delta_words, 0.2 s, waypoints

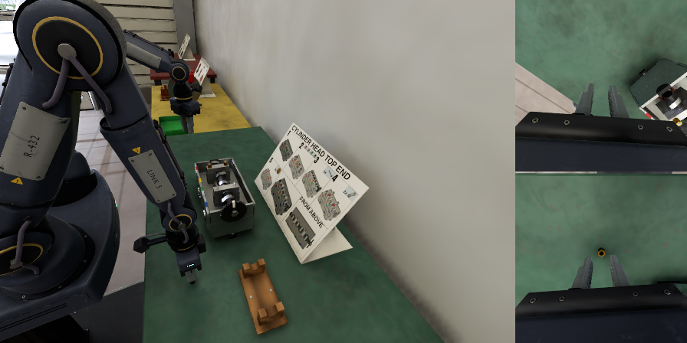R -146 574 348, 0 100 1, -42 0 91, 27. L -259 422 870, 0 100 0, 84 0 -54, 23. Base. Camera 629, 3 58 82, 100 -5 0

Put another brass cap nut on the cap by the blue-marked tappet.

R down 11 tipaway 0 L right 0 B500500500
